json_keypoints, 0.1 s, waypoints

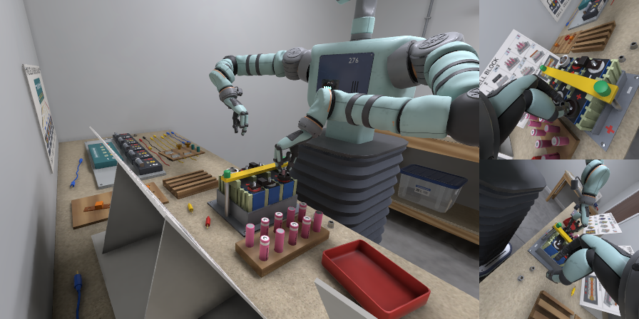R 350 -186 187, 0 0 -100, 0 100 0, 14, tips 12 21 104, 13 58 105, 5 37 63. L 364 54 131, 0 -1 -100, -94 35 0, 1, tips 13 -31 103, 13 -51 105, 5 -37 53. Base. Camera 822 481 378, -54 -77 -34, -82 57 2
{"right": {"points": [349.9, -186.1, 307.1, 349.8, -203.4, 187.2, 349.9, -169.2, 187.1], "thumb": [12.1, 20.8, 104.2], "index": [13.1, 58.3, 105.0], "middle": [5.4, 36.8, 62.6]}, "left": {"points": [363.6, 55.1, 251.0, 353.9, 57.9, 130.9, 373.2, 50.7, 131.0], "thumb": [12.7, -31.2, 103.5], "index": [13.0, -51.3, 104.6], "middle": [5.3, -37.4, 52.8]}, "base": [0.0, 0.0, 0.000]}

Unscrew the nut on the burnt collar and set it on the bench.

{"right": {"points": [349.3, -185.5, 307.4, 349.6, -202.6, 187.5, 349.5, -169.2, 187.3], "thumb": [12.3, 21.1, 104.2], "index": [13.2, 57.4, 105.0], "middle": [5.3, 36.0, 62.2]}, "left": {"points": [363.1, 54.7, 250.6, 354.3, 58.3, 130.6, 373.0, 51.3, 130.7], "thumb": [14.4, -44.1, 98.6], "index": [15.1, -38.4, 99.9], "middle": [5.3, -37.5, 52.7]}, "base": [0.0, 0.3, 0.000]}
